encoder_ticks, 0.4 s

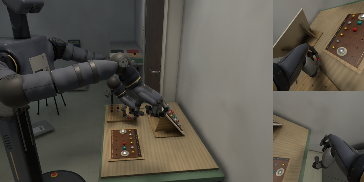R joints 92 37 -83 75 -114 70 -140, 701 -220 253, 0 0 -100, 100 0 0, 28, tips 16 17 107, 16 77 108, 6 43 74, -10 40 66, -21 39 59. L joints 63 36 -82 106 34 -70 66, 551 94 47, 0 0 -100, -99 15 0, 2, tips 18 -34 106, 19 -58 108, 7 -44 64, -10 -41 58, -21 -41 52. Torso joints 737. Base. Camera 782 -857 625, -19 90 -39, 98 21 1
3098,2472,1109,2907,754,2847,459,28,16,17,107,16,77,108,6,43,74,-10,40,66,-21,39,59,2764,2462,1113,3249,2431,1250,2801,2,18,-34,106,19,-58,108,7,-44,64,-10,-41,58,-21,-41,52,737,0,0,2048

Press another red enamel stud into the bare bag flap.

3098,2472,1109,2907,754,2847,459,28,16,17,106,16,77,108,6,43,74,-10,40,66,-21,39,58,2772,2278,1097,3145,2396,1186,2853,0,19,-43,102,20,-49,103,6,-45,62,-11,-42,56,-21,-41,52,737,0,0,2048
